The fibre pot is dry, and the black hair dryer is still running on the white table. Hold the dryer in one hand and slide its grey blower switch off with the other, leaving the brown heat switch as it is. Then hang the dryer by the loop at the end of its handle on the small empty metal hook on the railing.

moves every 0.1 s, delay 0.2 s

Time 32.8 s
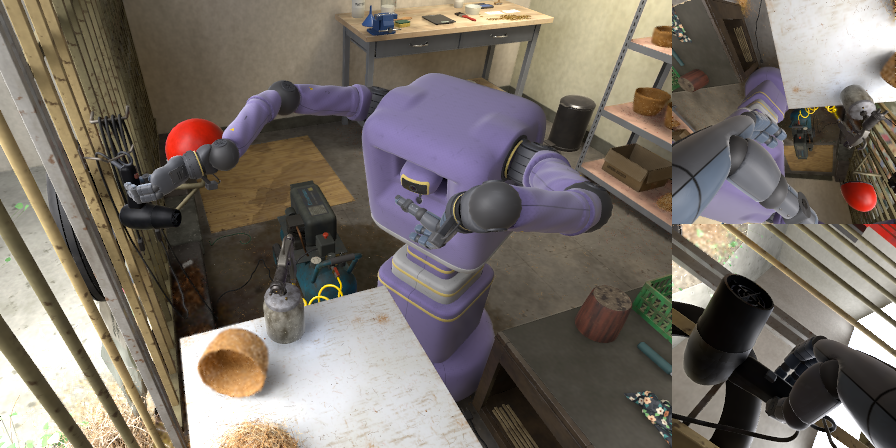C538 R388637462402512517483499401022t517520605i526558606m507558606e464621546 L534622413431517570458411480083t517511604i526409607m507409607e613618418

hold
hold
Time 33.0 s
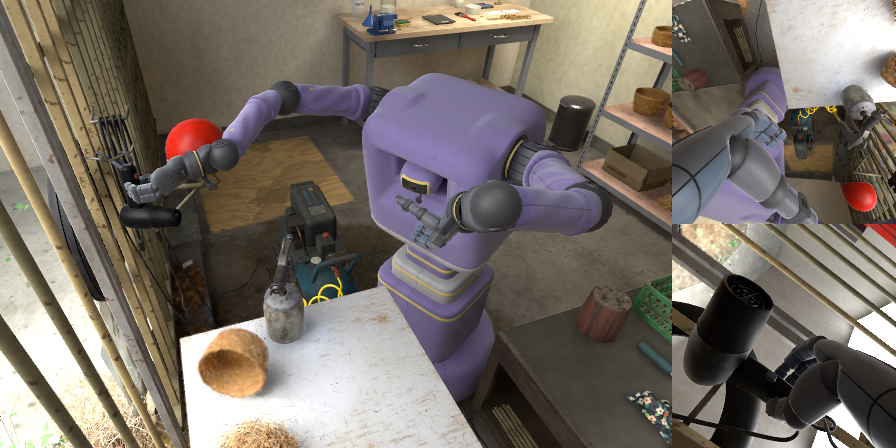C538 R388637462402512517483499401022t517520605i526558606m507558606e464621546 L534622413431517570458411480083t517511604i526409607m507409607e613618418

hold
R501501502
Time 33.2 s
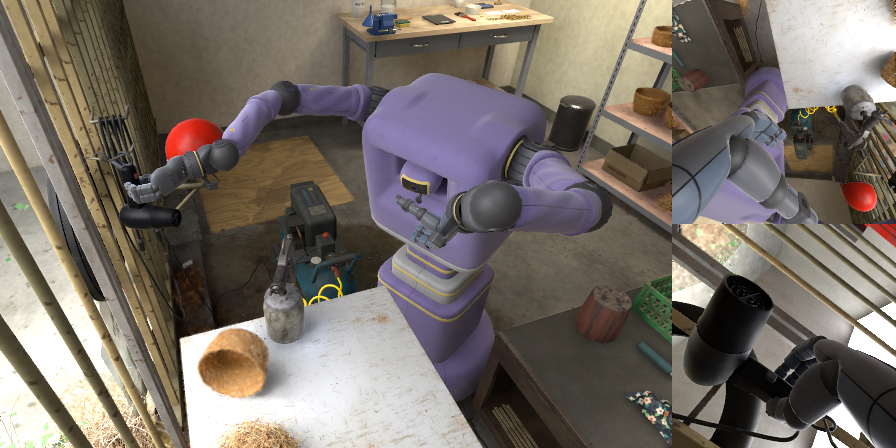C538 R388637462402512517483499401022t517520605i526558606m507558606e464621545 L534622413431517570458411480083t517511604i526409607m507409607e613618418

hold
hold
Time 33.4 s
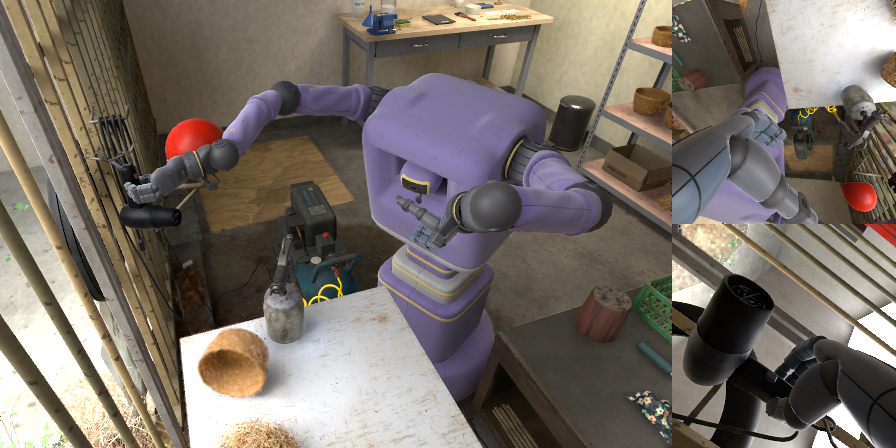C538 R388637462402512517483499401022t517521605i526558606m507558606e464621545 L534622413431517570458411480083t517511604i526409607m507409607e613618418

hold
hold
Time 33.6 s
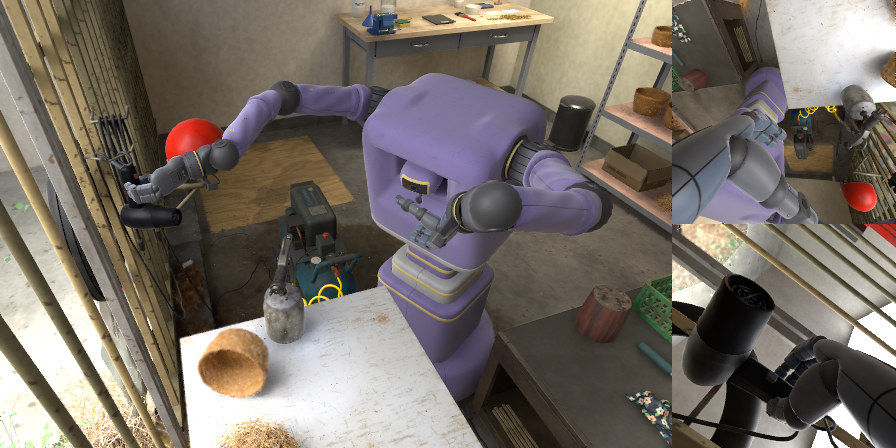C538 R388637462402512517483499401022t516521605i526558606m507558606e464621546 L534622413431517570458411480083t517511604i526409607m507409607e613618418

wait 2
Rt503525492i500483493m500490497
Rt501512498i500492498m500496499
Rt500499500i500501500m500501500
Rt500498500i500503500m500503500
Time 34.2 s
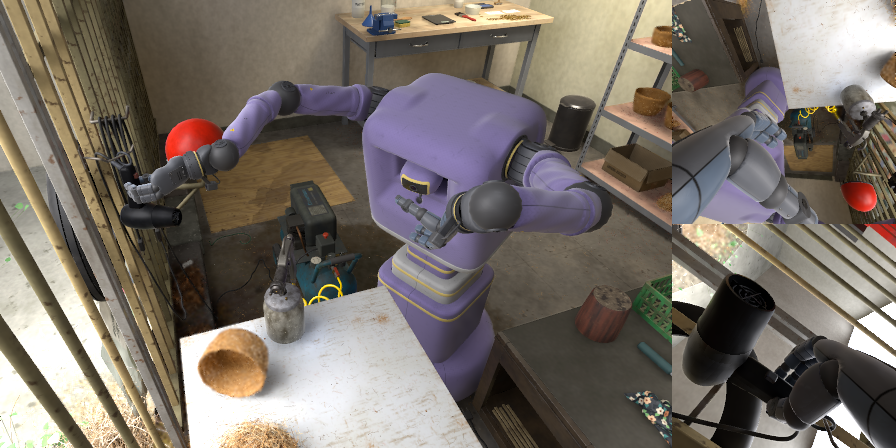C538 R388637462402512517483499401022t516520605i526558606m507559606e464621546 L534622413431517570458411480083t517511604i526409607m507409607e613618418

Rt500496500i500505500m500505500
Rt501488500i500513500m500512500
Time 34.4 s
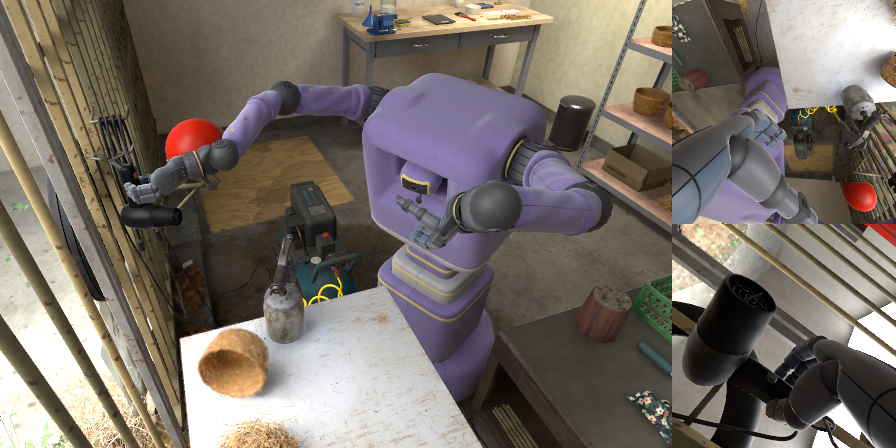C538 R388638462402512517483499401025t516519606i526560607m507560607e464621546 L534622413431517570458411480083t517511604i526409607m507409607e613618418

Rt501488500i500513500m500512500
Rt501492500i500509500
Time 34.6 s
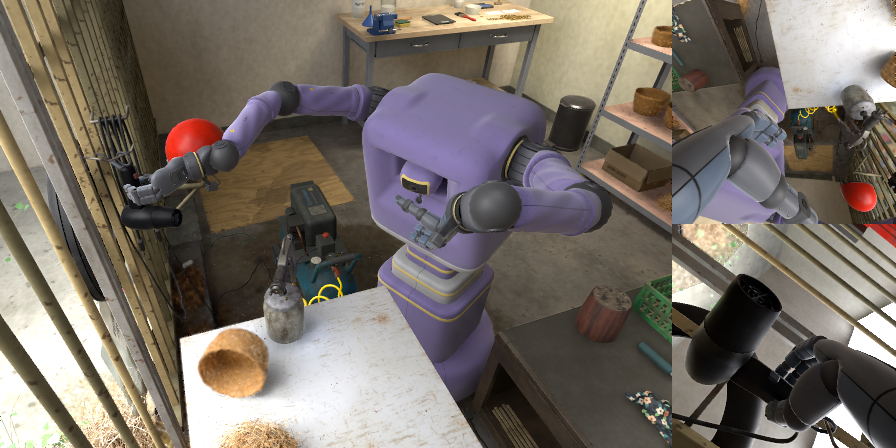C538 R388638462402513517483499401030t516517606i526563607m507563607e464621545 L534622413431517570458412480083t517511604i526409607m507409607e613618418

Rt500497500i500503500
hold
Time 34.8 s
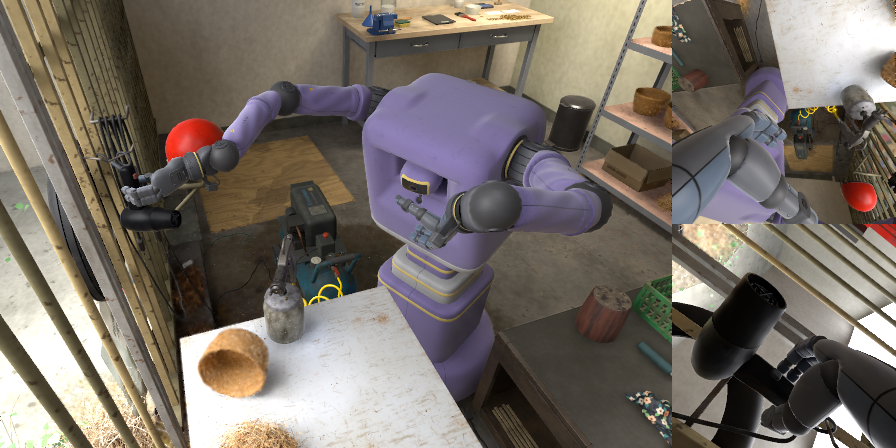C538 R388638462402513517483499401048t517508606i526572607m507572607e464621546 L534622413431517570458411480083t517511604i526409607m507409607e613618418

Rt500499500i500501500m500501500
R506499501t500487500i500513500m500513500
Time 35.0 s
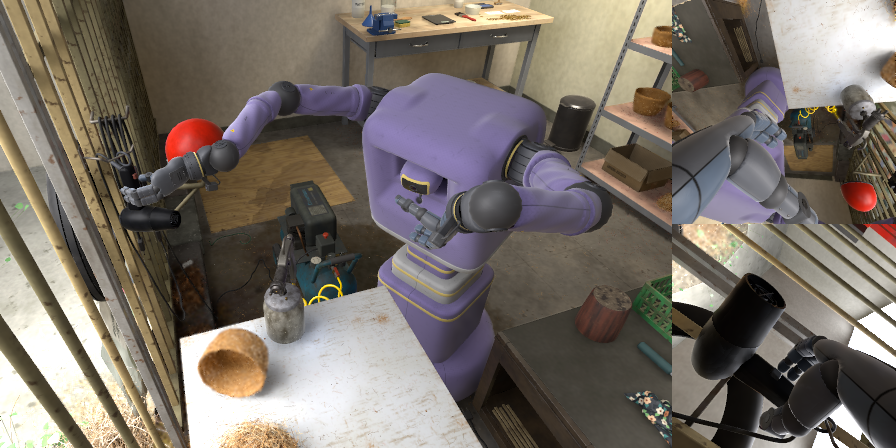C538 R388638462402513517483499401051t517507606i526573607m507573607e464621546 L534622413431517570458411480083t517511604i526409607m507409607e613618418

R512498500t500483499i500518500m500518500e503495498
R519497499t500485498
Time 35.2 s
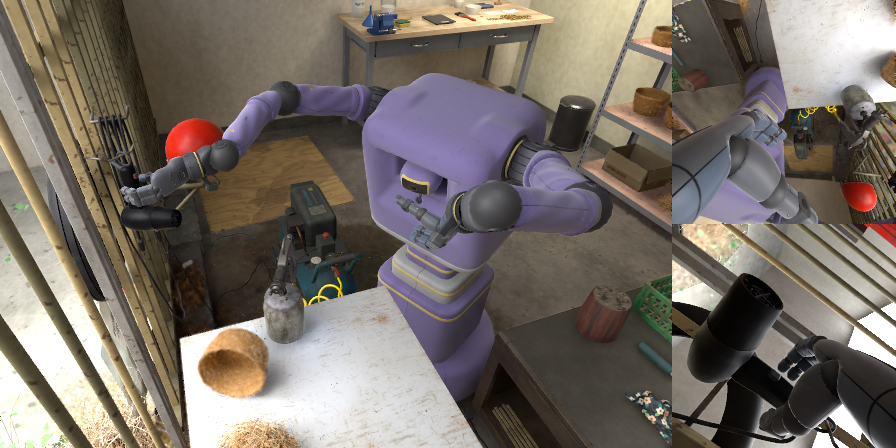C538 R388638462402513517483499401052t517506606i526574607m507574607e464621546 L534622413431517570458411480083t517511604i526409607m507409607e613618418

R525496497i500508499m500508499
R531497496t500497499
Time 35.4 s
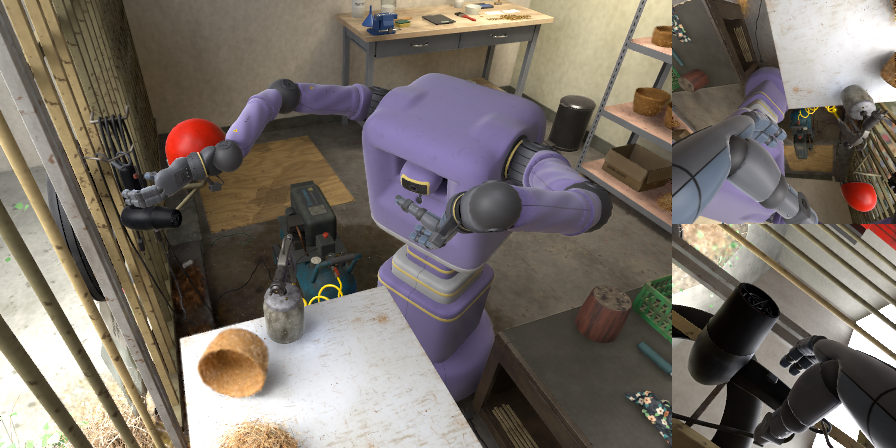C538 R391638461402512517483499401077t517494606i526587607m507587607e464620546 L534622413431517570458411480083t517511604i526409607m507409607e613618418

R538496495
R541496495
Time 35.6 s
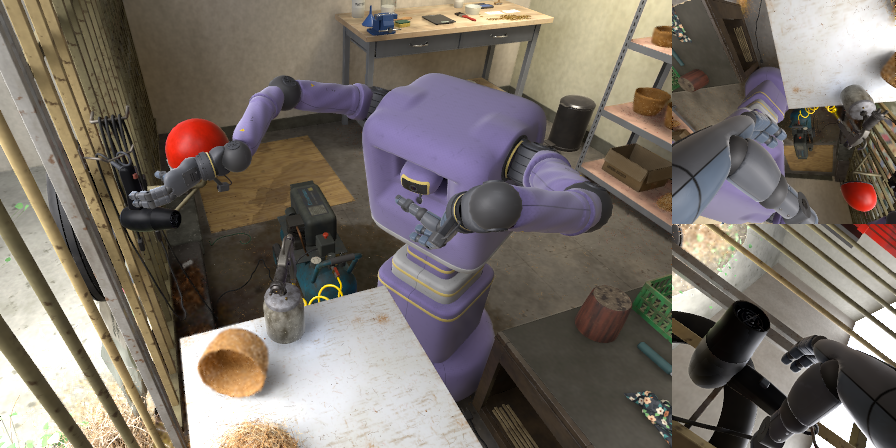C538 R397638460402512517483499401082t517489604i526591607m507591607e465618547 L534622413431517570458411480083t517511604i526409607m507409607e613618418

R539496495
R531497496e507493494
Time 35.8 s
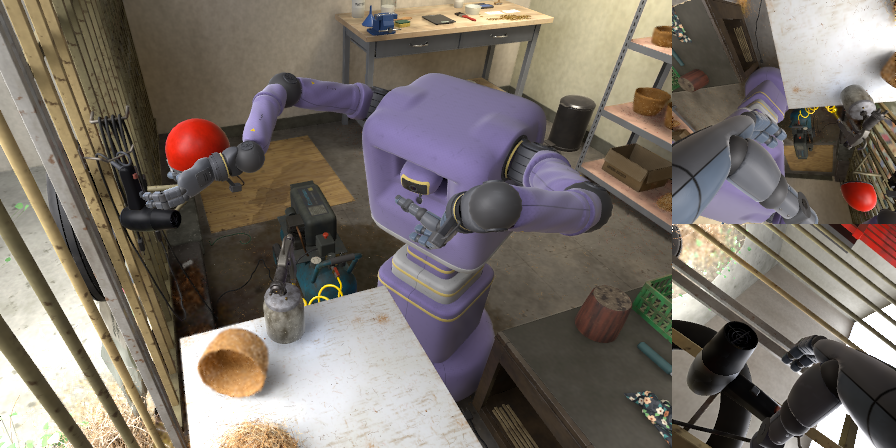C538 R405637459402513516483499401082t517489604i526592606m507592606e465616547 L534622413431517570458411480083t517511604i526409607m507409607e613618418

R522498498
R513498499
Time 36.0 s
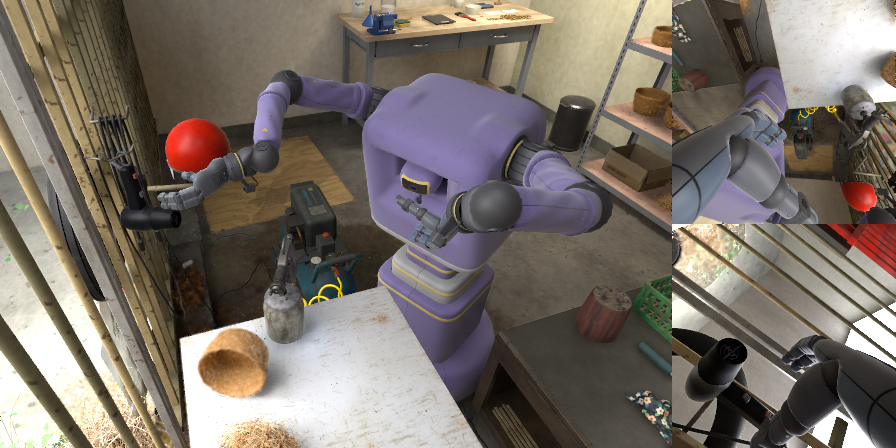C538 R413636458402513516483499401082t517489604i526592606m507592606e466614547 L534622413431517570458411480083t517511604i526409607m507409607e613618418

hold
hold
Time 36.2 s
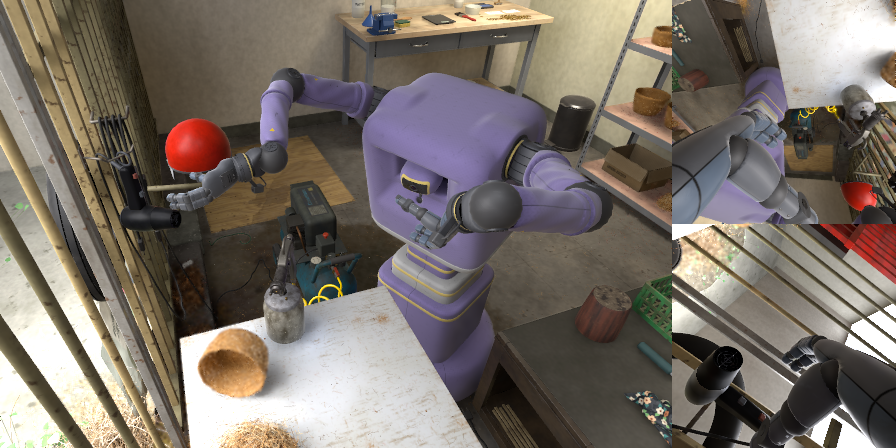C538 R417636457402512517483499401082t517489604i526592606m507592606e467612546 L534622413431517570458411480083t517511604i526409607m507409607e613618418

hold
hold
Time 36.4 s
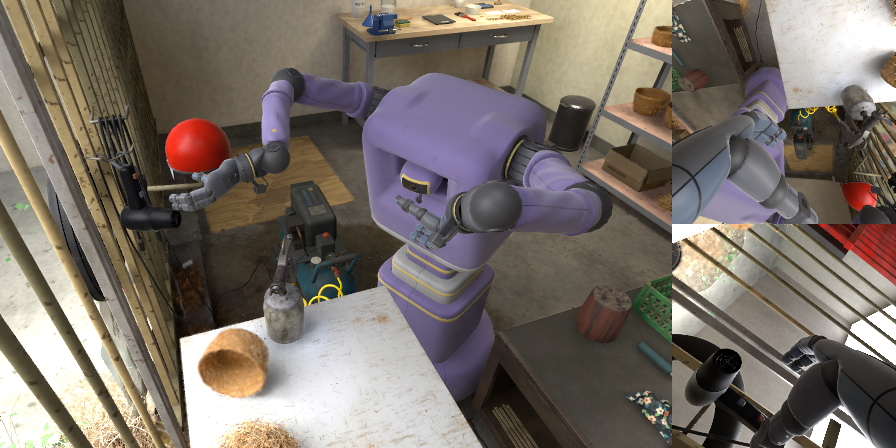C538 R418636457402513517483499401082t517489604i526592606m507592606e468612545 L534622413431517570458411480083t517511604i526409607m507409607e613618418

hold
R500498502
hold
R500498502
R500498501
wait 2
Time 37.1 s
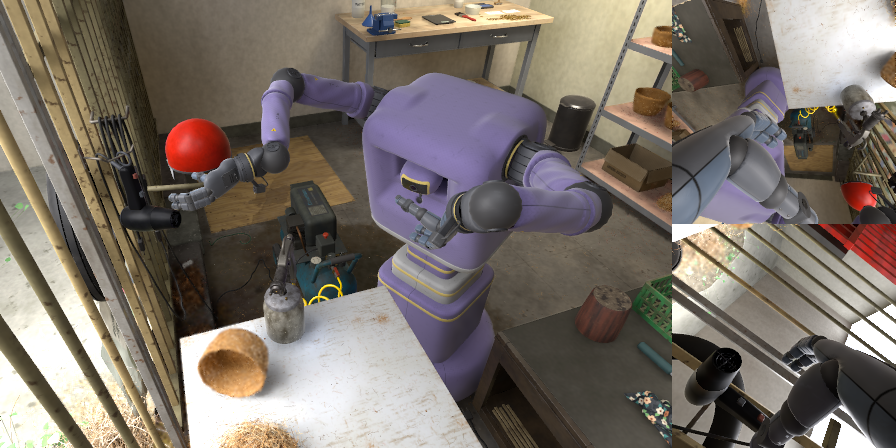C538 R417636457402513517483499401082t517489604i526592606m507592606e468612546 L534622413431517570458411480083t517511604i526409607m507409607e613618418

hold
hold
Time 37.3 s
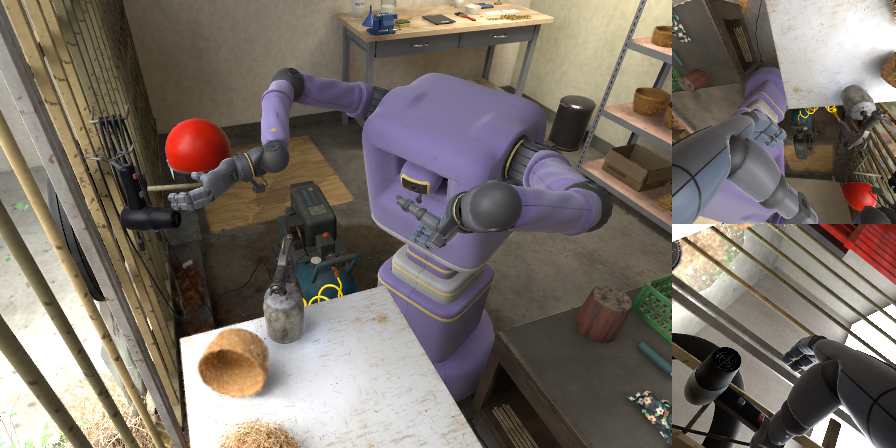C538 R417636457402513517483499401082t517489604i526592606m507592606e468612546 L534622413431517570458411480083t517511604i526409607m507409607e613618418

hold
hold
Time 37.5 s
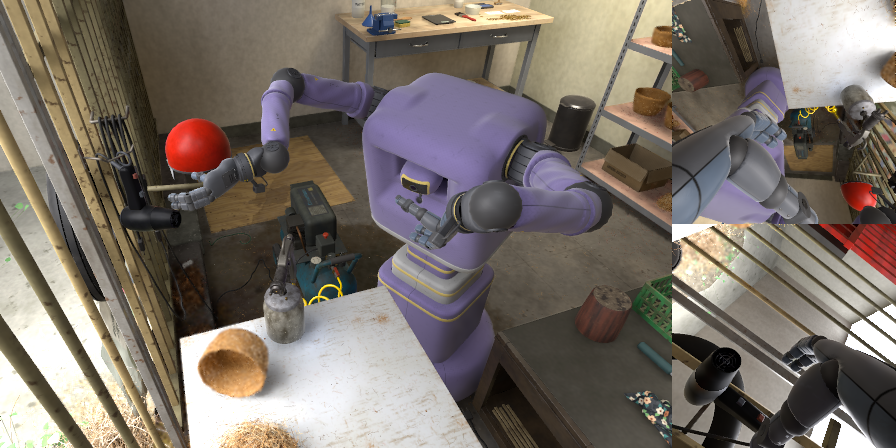C538 R417636457402513517483499401082t517489604i526592606m507592606e468612546 L534622413431517570458411480083t517511604i526409607m507409607e613618418

hold
hold
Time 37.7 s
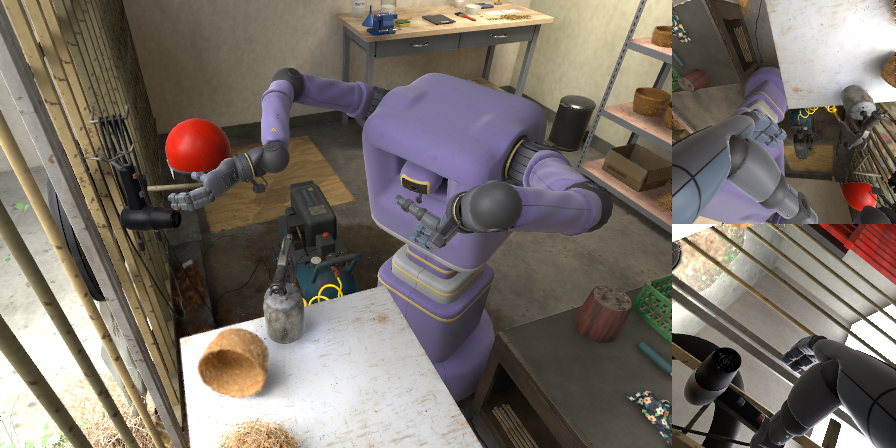C538 R417636457402513517483499401082t517489604i526592606m507592606e468612546 L534622413431517570458411480083t517511604i526409607m507409607e613618418

hold
hold
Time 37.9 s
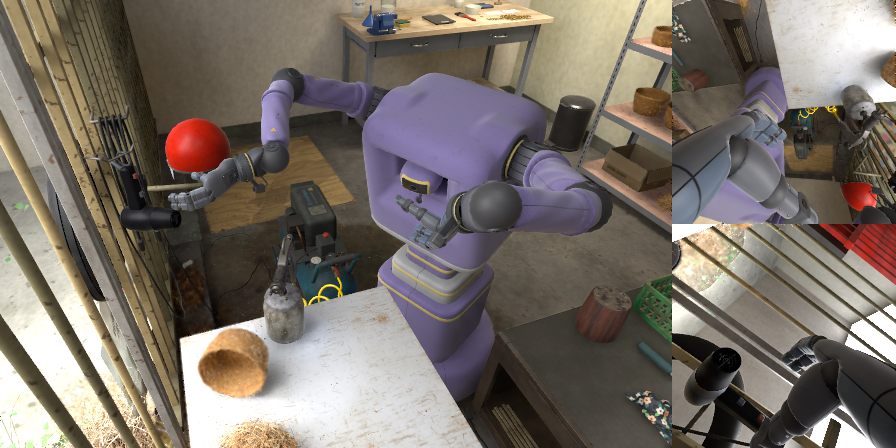C538 R417636457402513517483499401082t517489604i526592606m507592606e468612546 L534622413431517570458411480083t517511604i526409607m507409607e613618418

done
